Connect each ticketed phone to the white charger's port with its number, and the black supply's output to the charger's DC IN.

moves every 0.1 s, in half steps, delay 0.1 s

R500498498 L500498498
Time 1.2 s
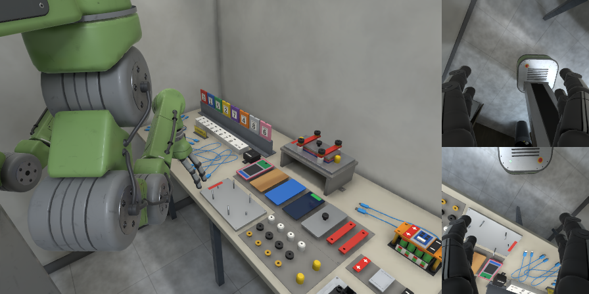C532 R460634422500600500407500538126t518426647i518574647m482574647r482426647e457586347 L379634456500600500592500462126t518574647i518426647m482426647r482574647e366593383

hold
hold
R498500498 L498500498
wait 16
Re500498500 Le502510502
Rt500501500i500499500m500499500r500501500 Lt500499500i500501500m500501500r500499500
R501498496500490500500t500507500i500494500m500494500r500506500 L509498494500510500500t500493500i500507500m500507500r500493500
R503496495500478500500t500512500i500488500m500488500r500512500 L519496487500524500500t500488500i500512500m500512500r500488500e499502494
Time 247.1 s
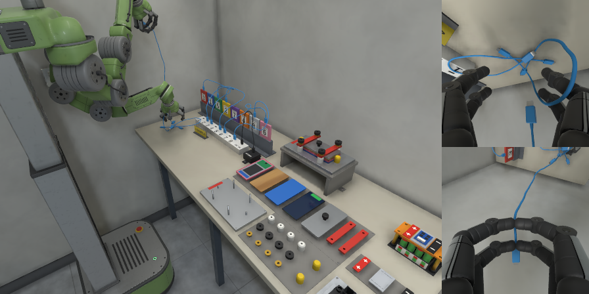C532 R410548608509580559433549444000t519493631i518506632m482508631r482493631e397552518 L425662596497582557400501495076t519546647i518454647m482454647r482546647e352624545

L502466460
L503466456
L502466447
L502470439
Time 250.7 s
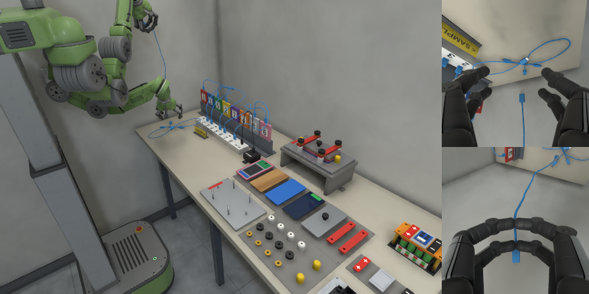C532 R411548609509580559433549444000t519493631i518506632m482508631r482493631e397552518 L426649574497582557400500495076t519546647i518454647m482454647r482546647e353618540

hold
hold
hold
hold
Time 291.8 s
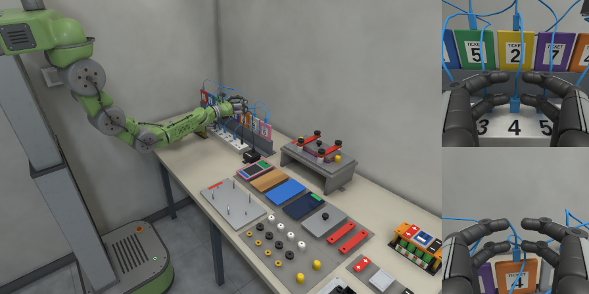C532 R523633567587494549549500413014t518485631i518515631m482515630r482485630e413632483 L484666589583500556556500417015t518516631i518484631m482485631r482515631e362636545

R464498476498500502500e471516474 L462488478
R451498458494504509500 L444476474494500507500
R445502440490508518500 L429460478489500514500
R445506430490512531500 L422442482483500521500
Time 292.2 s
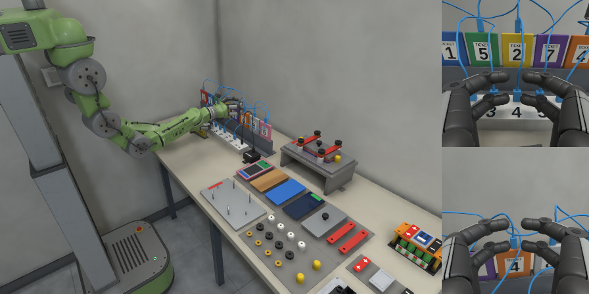C532 R516634561588499547547500412015t518485631i518515631m482515630r482485630e407634478 L476663585583505556556500417015t518516631i518485631m482485631r482515631e352638543

R454510425496514540500 L421434488473498521500
R462512425509518549500 L428438494462494519500
R475516434530522555500 L442460503446488505500
R483516442549526561500 L455480509432480492500
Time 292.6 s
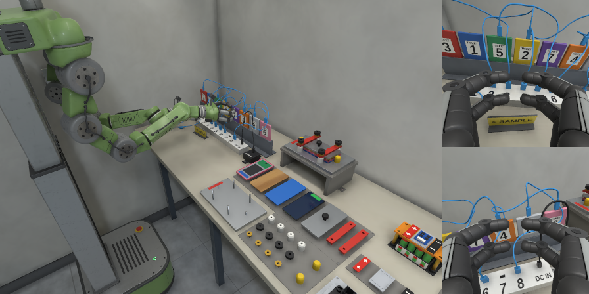C532 R507637546589525539536514408015t518485631i518515631m482515630r482485630e397631468 L460651583580527554558489419015t518516631i518485631m482485631r482515631e335634541

R488514447561532561500 L463498513422470480500
R490512447564536558500 L467504514418462473500
R488512449564542558500 L468508516418456471500
R488510449562544555500 L468506516420454472500
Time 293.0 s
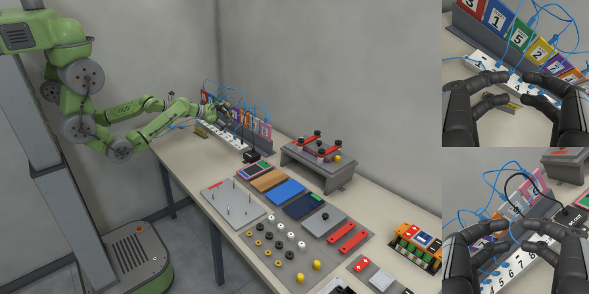C532 R504641535582545535501560420015t518485631i518515631m482515630r482485630e395630465 L453651586574545550567443452015t518516631i518485631m482485631r482515631e331632541

R488512449560548555500 L469506514420450474500
R490512449556552554500 L471506514424448474500
R489512451552556553500 L473506515426444475500
R489512451551558553500 L470508516427440477500
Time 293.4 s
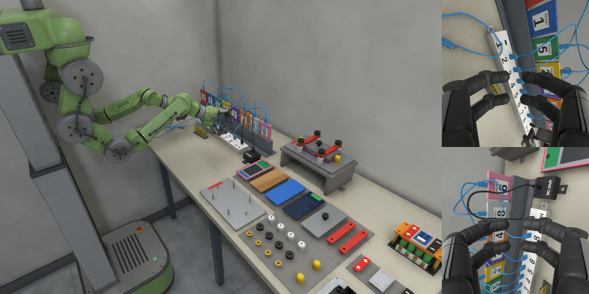C532 R501644524572562531451577460015t518485631i518515631m482515630r482485630e395629464 L447653589567559546559421515015t518516631i518485631m482485631r482515631e332632541

R489512451549562551500 L470508516429438480500
R489512451547566550500 L471508514431436480500
R489514451543568549500 L471506514433432480500
R490512449540570547500 L468506516436428483500
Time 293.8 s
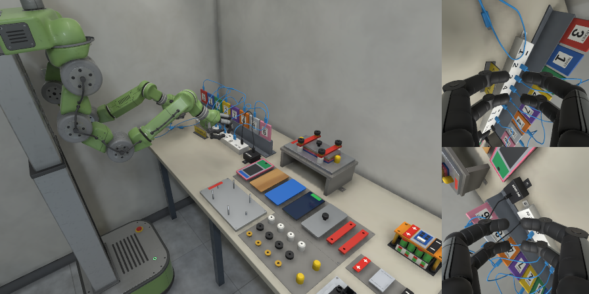C532 R499647514560576525420558515015t518485631i518515631m482515630r482485630e398628464 L441655592557571540527437573015t518516631i518485631m482485631r482515631e334631541

R490512449536574546500 L470506516438426483500
R489514451534576546500 L470508516440424486500
R489514451530578543500 L470506516444424487500
R489514451527580540500 L471508514447422489500
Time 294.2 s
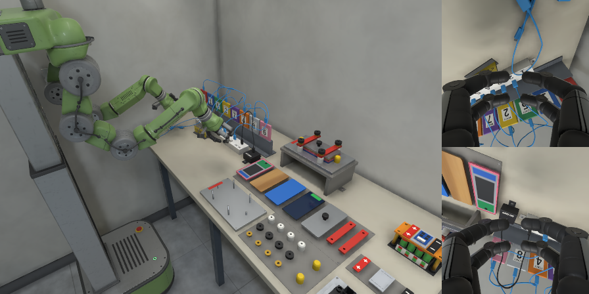C532 R497650504545587519429521567015t518485631i518515631m482515630r482485630e402626465 L434657595547582533476476594015t518516631i518485631m482485631r482515631e338631543

R489512451523584539500 L471508514449418492500
R488512451519584538500e520494502 L470508516451416492500e523486517
R489512451515584538500 L470506516454414495500
R490514449511586535500 L468508516458412498500
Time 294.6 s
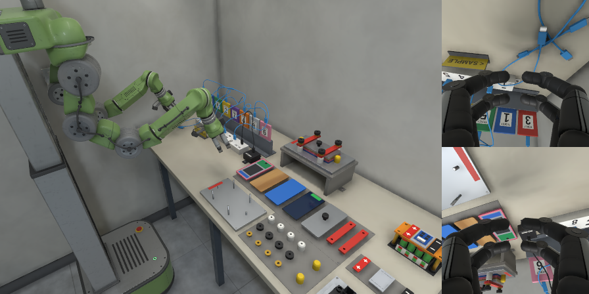C532 R494653494529595512478494597015t518485631i518515631m482515630r482485630e407624465 L428659599535590526426509567015t518516631i518485631m482485631r482515631e343629546

R490516449507588534500 L470508516462412498500
R489514451504588531500 L470508516464410499500
R491512455500584529500 L471508514467410502500
R490512459497576524500 L471510514469408504500
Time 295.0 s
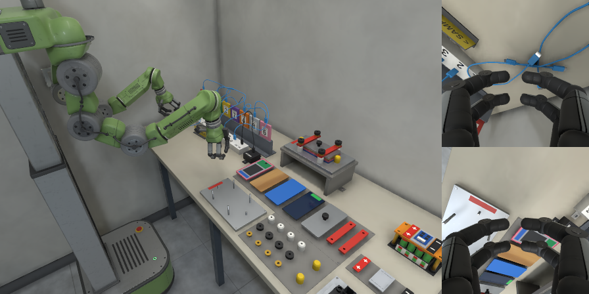C532 R492657484511599505541491591015t518485631i518515631m482515630r482485630e414622465 L422661602522596518402521506015t518516631i518485631m482485631r482515631e347628550

R492508468496560518500 L468520516473406505500
R494504478496540511500 L468530518476406505500
R496502489497518505500 L466546518480410506500
L468552516485418505500
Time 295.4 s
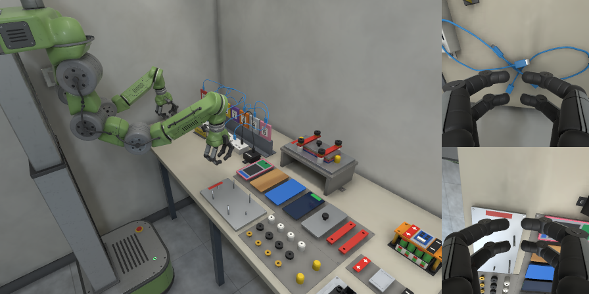C532 R490659478500600500572500569015t518485631i518515631m482515630r482485630e418620464 L416666605509599509420513441015t518516631i518485631m482485631r482515631e351627554

L475546511491436504500
L482532507495458503500
L491516504498480502500
hold
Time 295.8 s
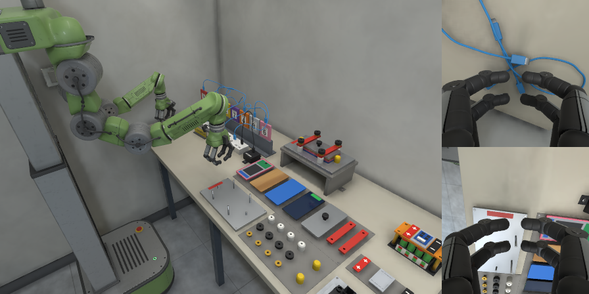C532 R490659477500600500573500569015t518485631i518515631m482515630r482485630e418620464 L411675607503600505450506414015t518516631i518485631m482485631r482515631e351630556

hold
L498498498500500500500
hold
L498498500
R498502500
hold
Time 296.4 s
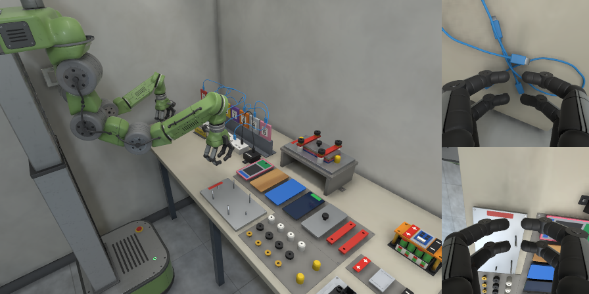C532 R490659477500600500572500569015t518485631i518515631m482515630r482485630e418620464 L411675607503600505451506413015t518516631i518485631m482485631r482515631e351630556

hold
hold
L500498500500514500500
L500498500502532500500
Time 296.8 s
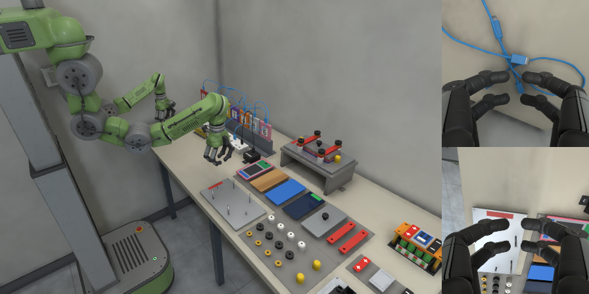C532 R490659477500600500572500569015t518485631i518515631m482515630r482485630e418620464 L411675607503600505450506413015t518516631i518485631m482485631r482515631e351630556

L502498500502558502500
L504498501503578505500
L506500501503592505500
L508498502503600505500
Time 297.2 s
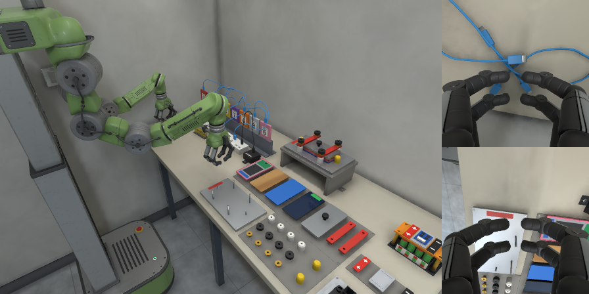C532 R490659477500600500572500569015t518485631i518515631m482515630r482485630e418620464 L412675607503600505423505437015t518516631i518485631m482485631r482515631e352629556

L506498501503602505500
L506498501503602505500
L506500501501602504500
L508498502503602505500
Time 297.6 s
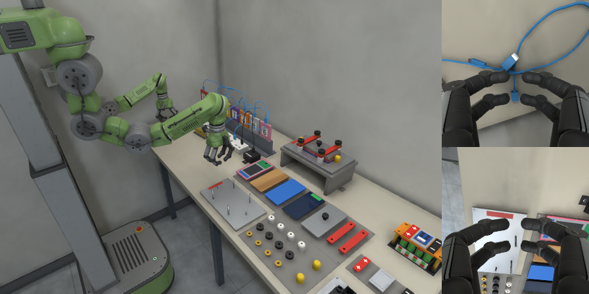C532 R490659477500600500572500569015t518485631i518515631m482515630r482485630e418620464 L414675608503600505400503503015t518516631i518485631m482485631r482515631e353627557

L508496502503602505500
L506498501503602505500
L505498503503602505500
L506498501503602505500
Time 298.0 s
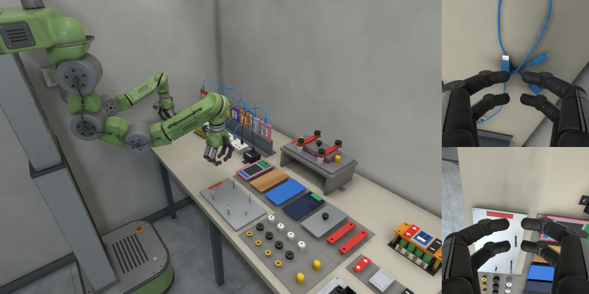C532 R490659477500600500572500569015t518485631i518515631m482515630r482485630e418620464 L416675608503600505427499568015t518516631i518485631m482485631r482515631e354625558

L508498502503602505500
L508498502504602503500
L506498501502602502500
L506496501503602505500
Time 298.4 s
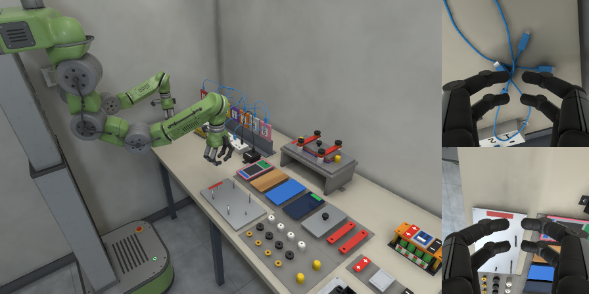C532 R490659477500600500572500569015t518485631i518515631m482515630r482485630e418620464 L417675609503600504491496599015t518516631i518485631m482485631r482515631e355622559

L506498501503602505500
L506498501503602505500
L506498501504602503500
L508498502504602503500
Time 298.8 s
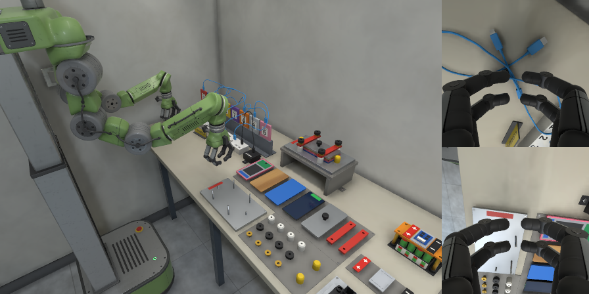C532 R490659477500600500572500569015t518485631i518515631m482515630r482485630e418620464 L419674609503600504559495581015t518516631i518485631m482485631r482515631e356620559

L506498501504602503500
L506496501503602505500
L506496501503602505500
L508498502504600503500
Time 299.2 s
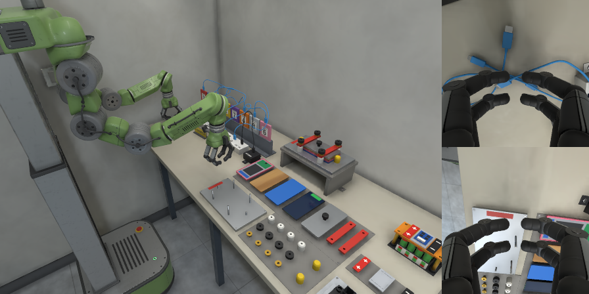C532 R490659477500600500572500569015t518485631i518515631m482515630r482485630e418620464 L421674609503600504598496521015t518516631i518485631m482485631r482515631e357617560

L507498504502598502500
L506498501502590502500
L504496501502570502500
L500500500502548500500
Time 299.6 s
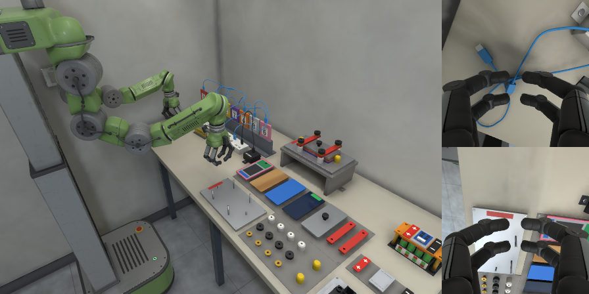C532 R490659477500600500572500569015t518485631i518515631m482515630r482485630e418620464 L423674610503600503589499455015t518516631i518485631m482485631r482515631e359615561

L500498500502524500500
hold
L498498500
hold
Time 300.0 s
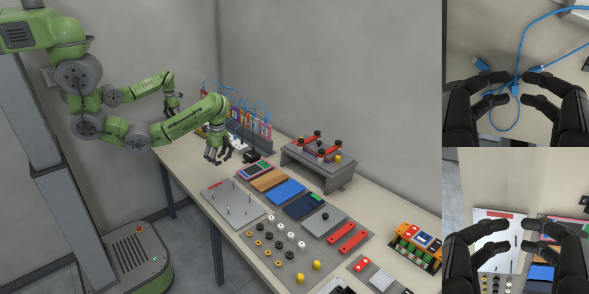C532 R490659477500600500572500569015t518485631i518515631m482515630r482485630e418620464 L423674610503600504577500436015t518516631i518485631m482485631r482515631e359614561

L498502500
L498514500502492498500
L500528500505484497500
L500542500505482495500
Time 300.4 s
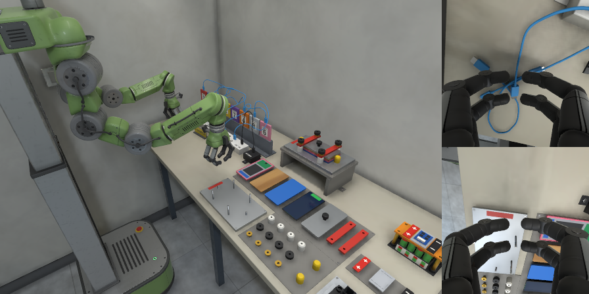C532 R490659477500600500572500569015t518485631i518515631m482515630r482485630e418620464 L423676610503600505579500439015t518516631i518485631m482485631r482515631e359614561

L500546502503484495500
L500540502502490498500
L500526502
L500512500
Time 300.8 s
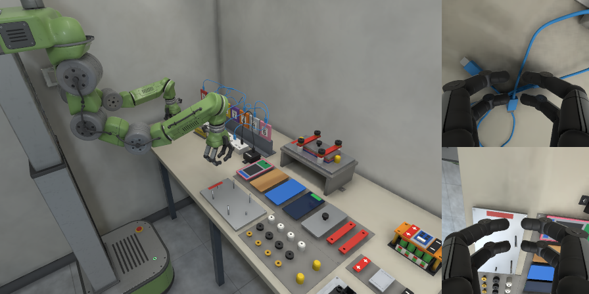C532 R490659477500600500572500569015t518485631i518515631m482515630r482485630e418620464 L423684611504600507585500447015t518516631i518485631m482485631r482515631e358618560

hold
hold
hold
hold
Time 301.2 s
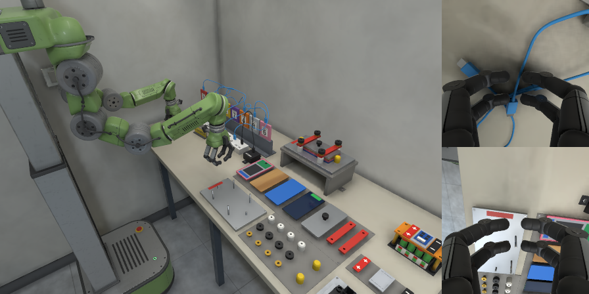C532 R490659477500600500572500569015t518485631i518515631m482515630r482485630e418620464 L424685611505600508585500447015t518516631i518485631m482485630r482515631e358619560

Lt500499499i500502499m500501500r500499500
Lt500495500i500506500m500505500r500495500
Lt500495500
Lt500496500i500505500m500505500r500495500
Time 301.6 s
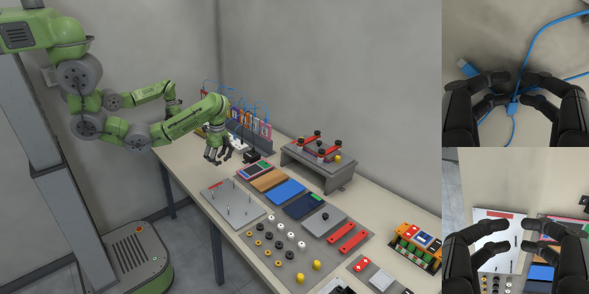C532 R490659477500600500572500569015t518485631i518515631m482515630r482485630e418620464 L424685611505600508585500447009t518513631i518488631m482487631r482513631e358619560

Lt500496500i500505500m500505500r500495500
Li500505500m500505500r500495500
Lt500496500i500505500m500505500r500495500
Lt500496500i500506500m500505500r500495500
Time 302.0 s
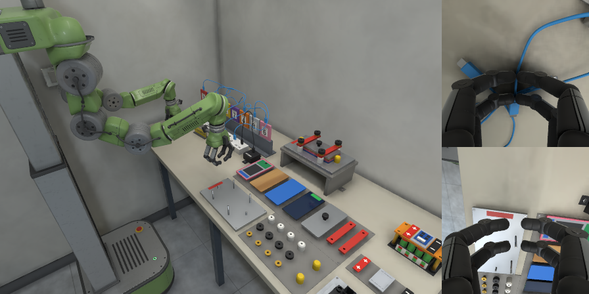C532 R490659477500600500572500569015t518485631i518515631m482515630r482485630e418620464 L423685611505600508585500447000t518508631i518493631m482492631r482508631e358619560

Lt500495499i500506499m500500499r500500499
Lt500495499
Lt500498498i500504498m500504498r500497498
Lt500495496i500508494m500509496r500492496
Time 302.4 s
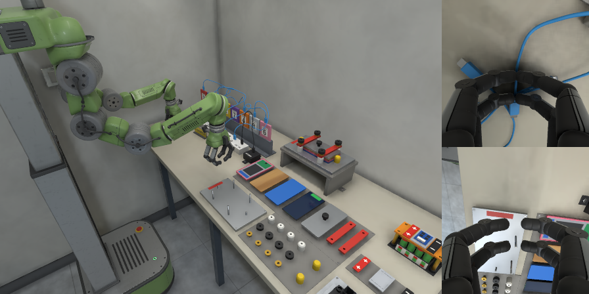C532 R490659477500600500572500569015t518485631i518515631m482515630r482485630e418620464 L423685611505600508585500447000t518507633i518495633m482492631r482508631e358619560

Lt500492493i500513490m500513493r500487493
Lt500490493i500515489m500515491r500485491
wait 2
L498498500
L498490500
L498478500
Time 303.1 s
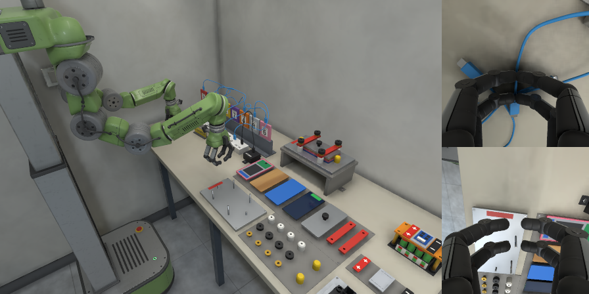C532 R490659477500600500572500569015t518485631i518515631m482515630r482485630e418620464 L424685611505600508585500447000t518507632i518495632m482492632r482507632e358619560

L498474500
L498476500
L498484500
hold
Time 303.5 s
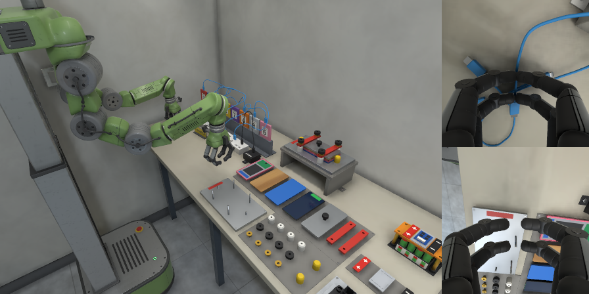C532 R490659477500600500572500569015t518485631i518515631m482515630r482485630e418620464 L423681611505600508585500447000t518507632i518495632m482492632r482507632e358618560

hold
hold
hold
L498488500
L498474498
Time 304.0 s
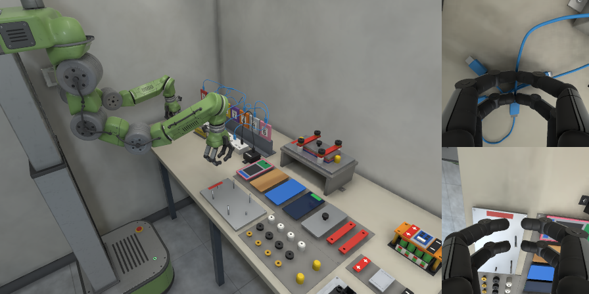C532 R490659477500600500572500569015t518485631i518515631m482515630r482485630e418620464 L423680611505600508585500447000t518507632i518495632m482492632r482507632e358617560

L495450495498500502500
L490426490493500503500
L485400485491500504500
L480384480491500506500
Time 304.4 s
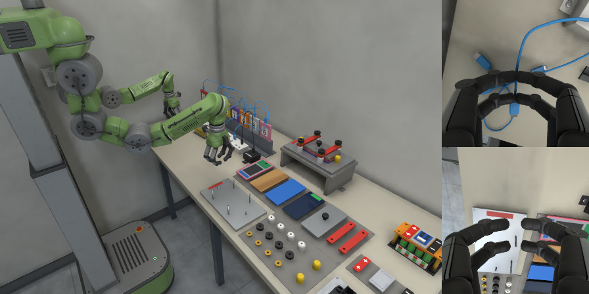C532 R490659477500600500572500569015t518485631i518515631m482515630r482485630e418620464 L423671610504600506585500447000t518507632i518495632m482492632r482507632e358614560

L475374473496500501500
L473368470502500492500
Re502498500 L477366473512500482500e470478476
L486364481517500475500
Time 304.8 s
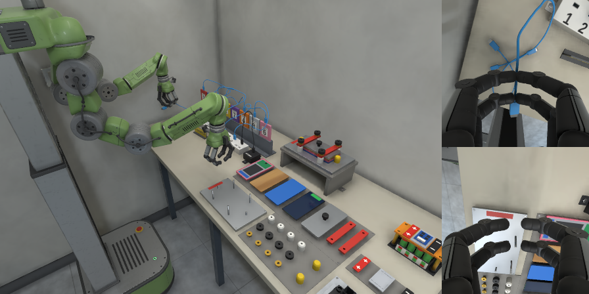C532 R491659478500600500572500569015t518485631i518515631m482515630r482485630e418620464 L418647605505600504584498447000t518507632i518495632m482492632r482507632e355605558

L501366494520500471500
L517370507520500471500
L527380518520500473500
L532396523517500479500
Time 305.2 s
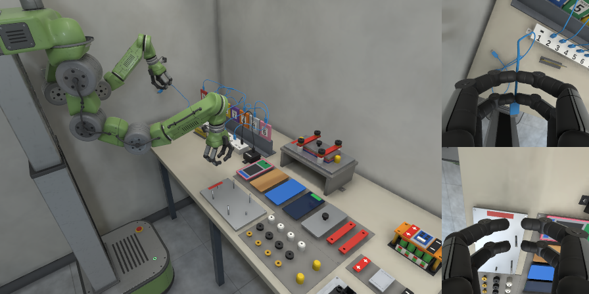C532 R490659477500600500572500569015t518485631i518515631m482515630r482485630e418620464 L419619604524595517583489446000t518507632i518495632m482492632r482507632e351601555

L532410525514500482500
L528426522509500485500
L523432519509500487500
L519436516509500487500
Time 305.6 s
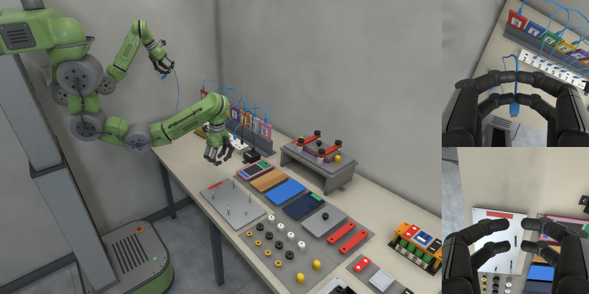C532 R491659478500600500572500569015t518485631i518515631m482515630r482485630e418620464 L426601609536589526581483444000t518507632i518495632m482492632r482507632e357596559

L518438514509500487500
L518438514509500485500
L518436514511500486500
L516436513511500486500
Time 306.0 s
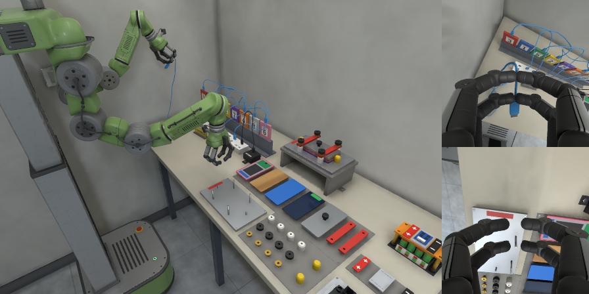C532 R490659477500600500572500569015t518485631i518515631m482515630r482485630e418620464 L431588612544584531580480443000t518507632i518495632m482492632r482507632e361592562

L514436511511500486500
L514436513511500486500
L514434513509500487500
L514434513509500487500
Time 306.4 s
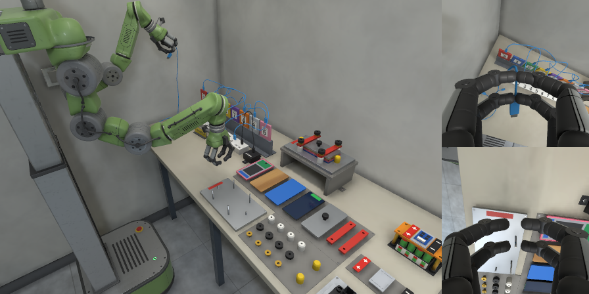C532 R490659477500600500572500569015t518485631i518515631m482515630r482485630e418620464 L435575615551577537578476442000t518507632i518495632m482492632r482507632e365588564

L514436511509500487500
L516436511511500488500
L514438511509500487500
L512442511509500487500
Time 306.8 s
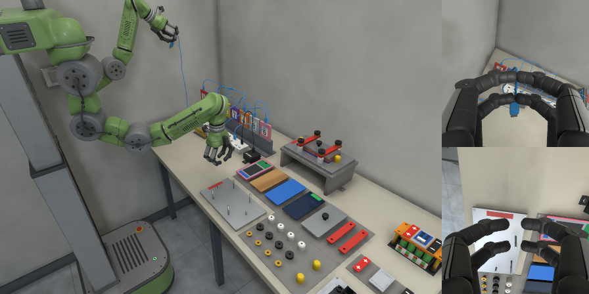C532 R490659478500600500572500569015t518485631i518515631m482515630r482485630e418620464 L439561618557571542576474440000t518507632i518495632m482492632r482507632e369582568

L509456508506500491500
L505470505506500493500
L502484502
hold
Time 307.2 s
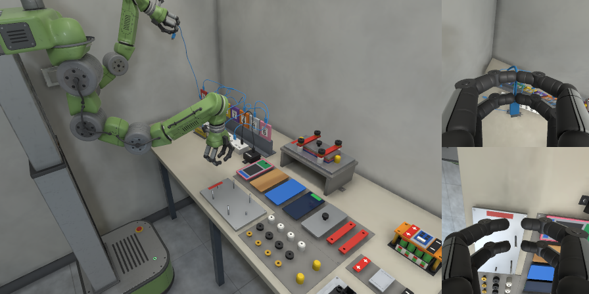C532 R490659477500600500572500569015t518485631i518515631m482515630r482485630e418620464 L441552620562565545574472439000t518507632i518495632m482492632r482507632e372578570

hold
hold
hold
hold
